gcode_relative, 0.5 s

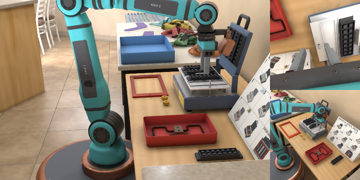R 499 52 190, 0 1 -100, -41 91 1, 49. Camera 764 -1367 639, -35 87 -35, 93 36 -3

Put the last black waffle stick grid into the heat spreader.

G91 G1 X34.6 Y-111.8 Z-30.9
